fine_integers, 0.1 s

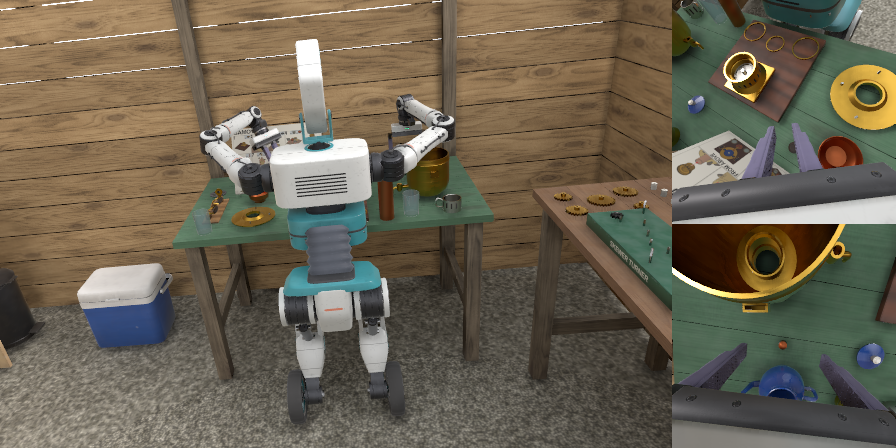R 540 -360 836, 0 0 -100, 0 100 0, 128. L 478 198 877, -33 -38 -87, -61 79 -11, 29. Base. Camera -1606 -91 1619, 89 3 -45, -1 -100 -10
54009,-36037,83576,5,31414,10,12800,47774,19798,87691,8229,-25415,3695,2903,0,0,0

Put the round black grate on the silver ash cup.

54008,-36044,83593,7,31419,-4,12800,49915,26239,86470,6892,-27592,3495,2903,-11,-1,1
